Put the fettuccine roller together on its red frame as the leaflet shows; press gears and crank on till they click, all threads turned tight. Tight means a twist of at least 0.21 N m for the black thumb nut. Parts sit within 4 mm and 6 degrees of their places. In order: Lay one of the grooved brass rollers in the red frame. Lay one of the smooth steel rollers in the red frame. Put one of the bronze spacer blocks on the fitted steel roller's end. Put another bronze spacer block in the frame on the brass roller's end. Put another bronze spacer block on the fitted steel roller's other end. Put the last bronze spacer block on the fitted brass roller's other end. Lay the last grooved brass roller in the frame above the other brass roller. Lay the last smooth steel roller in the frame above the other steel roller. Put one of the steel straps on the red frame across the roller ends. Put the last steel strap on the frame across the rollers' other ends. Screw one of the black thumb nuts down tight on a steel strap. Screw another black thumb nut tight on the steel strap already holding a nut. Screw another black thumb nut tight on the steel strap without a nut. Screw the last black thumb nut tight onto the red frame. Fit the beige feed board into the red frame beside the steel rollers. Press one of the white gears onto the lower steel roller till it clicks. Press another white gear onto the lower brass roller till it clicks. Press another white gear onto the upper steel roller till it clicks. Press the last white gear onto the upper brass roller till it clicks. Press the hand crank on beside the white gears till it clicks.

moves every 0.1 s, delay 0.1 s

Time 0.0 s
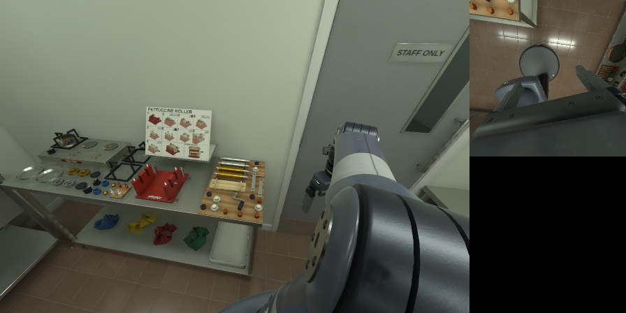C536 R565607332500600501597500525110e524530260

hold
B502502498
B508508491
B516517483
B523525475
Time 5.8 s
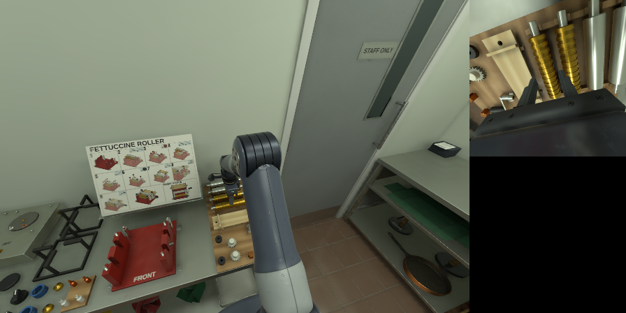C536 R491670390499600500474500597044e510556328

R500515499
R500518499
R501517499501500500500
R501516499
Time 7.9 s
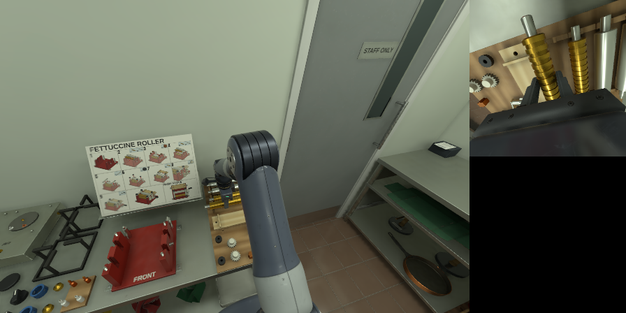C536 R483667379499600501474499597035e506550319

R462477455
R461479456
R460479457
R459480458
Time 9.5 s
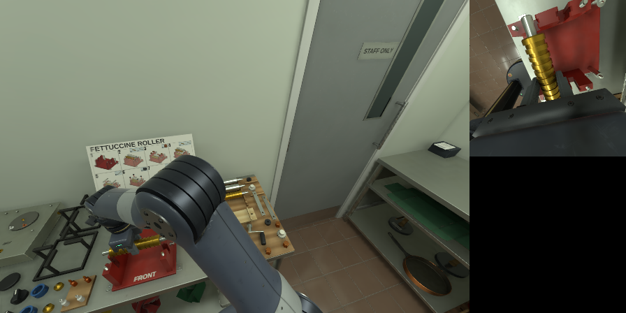C536 R412650320499600500474500596035e479548290

R500507500
hold
hold
hold
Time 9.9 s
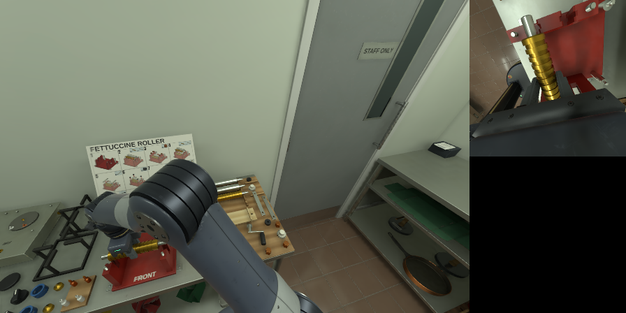C536 R412653320499600500474500597035e478549290

R501501499
R502505499
R502508499
R501509500
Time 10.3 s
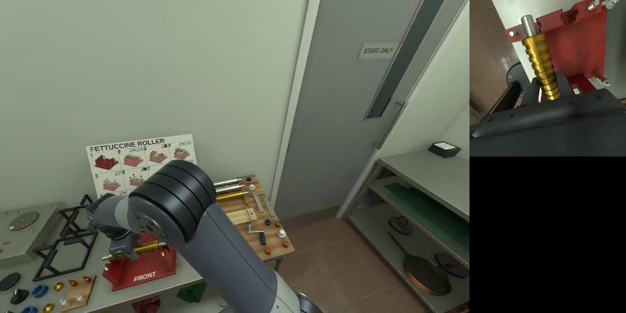C536 R412656319499600500474500597035e477550291

R501510500
R501512500
R501517500
R502521500
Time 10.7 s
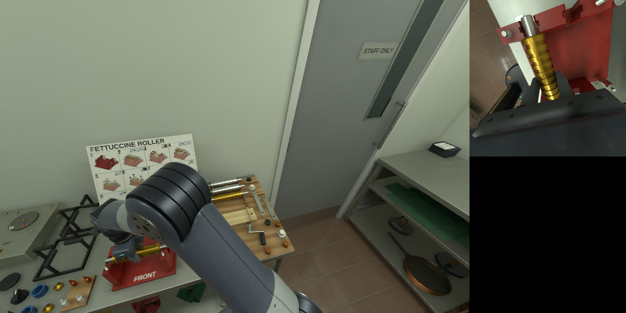C536 R412662320499600500474500597035e474552292

R502520499
R501516499
R501510499
R501506500
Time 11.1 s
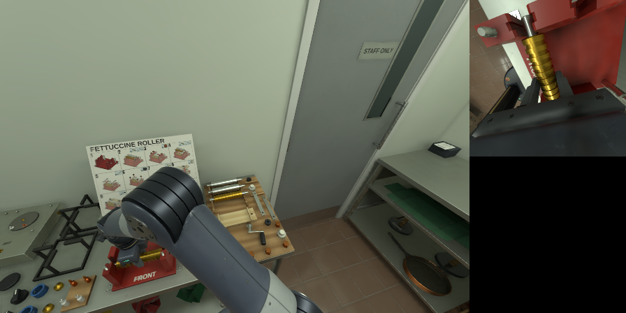C536 R412671320499600500474500597035e471556293

hold
hold
hold
R501500500500500500510
R501500499500500500509
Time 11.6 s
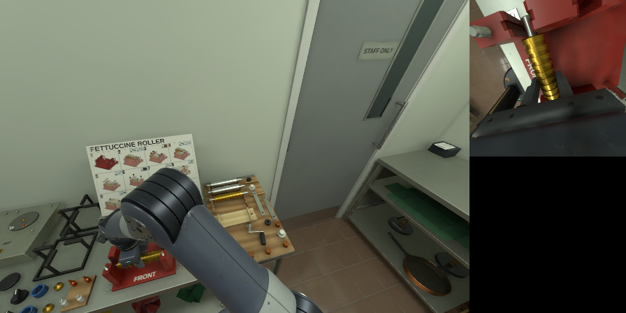C536 R412672320499600500474500597035e470556294

hold
R501498499
R501491500
R502482500
